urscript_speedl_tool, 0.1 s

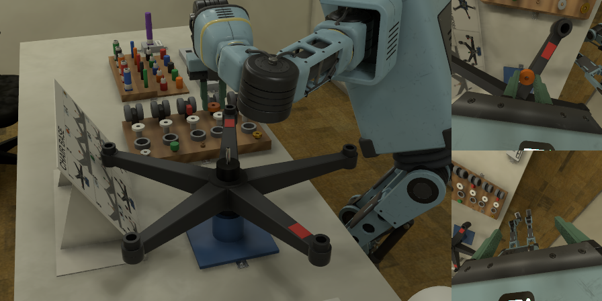R 174 349 1695, 0 100 0, 51 0 86, 110. L -30 583 1180, 1 100 0, 98 -1 19, 29. Base. Camera 803, 0 52 86, 100 0 0

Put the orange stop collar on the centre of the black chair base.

speedl(in_tool([0.000, 0.000, 0.000, 0.00, 0.00, 0.00]), a=5) # right
rq_move(0) # right
speedl(in_tool([-0.229, 0.000, -0.022, 0.04, 0.00, -0.17]), a=5) # left
rq_move(210) # left
set_base([0.000, 0.000, 0.00])
